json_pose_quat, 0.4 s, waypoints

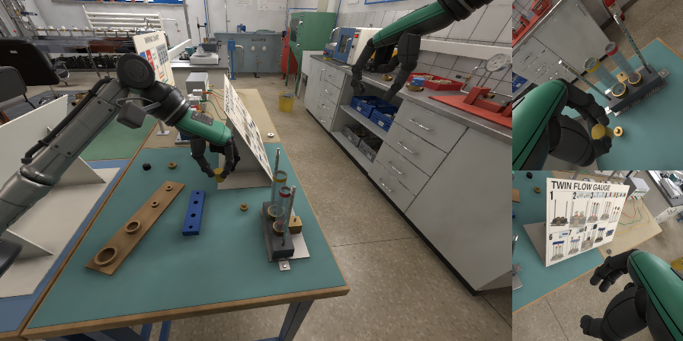R 521 -301 339, -1 0 -100, 86 50 -1, 41, tips 15 19 124, 24 75 125, 6 74 125, -10 40 66, -21 39 59. L 501 17 178, 0 -4 -100, 1 100 -4, 14, tips 15 -31 124, 24 -57 125, 6 -62 126, -10 -42 57, -22 -41 51. Base. Head -8 29. Camera 158 -13 443, 78 -12 -61, -14 -99 2
{"right": {"position": [0.521, -0.301, 0.339], "rotation": [0.004, -0.499, -0.867, 0.004], "gripper": 0.041, "thumb": [0.015, 0.019, 0.124], "index": [0.024, 0.075, 0.125], "middle": [0.006, 0.074, 0.125], "ring": [-0.010, 0.040, 0.066], "little": [-0.021, 0.039, 0.059]}, "left": {"position": [0.501, 0.017, 0.178], "rotation": [0.003, 0.004, 1.000, -0.019], "gripper": 0.014, "thumb": [0.015, -0.031, 0.124], "index": [0.024, -0.057, 0.125], "middle": [0.006, -0.062, 0.126], "ring": [-0.010, -0.042, 0.057], "little": [-0.022, -0.041, 0.051]}, "base": [0.000, 0.000, 0.000], "head": [-0.141, 0.508]}

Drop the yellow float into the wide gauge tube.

{"right": {"position": [0.521, -0.302, 0.339], "index": [0.024, 0.076, 0.126], "ring": [-0.010, 0.040, 0.065], "little": [-0.021, 0.038, 0.059]}, "left": {"position": [0.474, -0.062, 0.220], "rotation": [0.003, 0.004, 1.000, -0.021], "gripper": 0.001, "thumb": [0.016, -0.039, 0.122], "index": [0.023, -0.054, 0.124], "middle": [0.006, -0.056, 0.123], "ring": [-0.011, -0.042, 0.056], "little": [-0.021, -0.041, 0.052]}, "base": [0.000, 0.000, -0.001]}
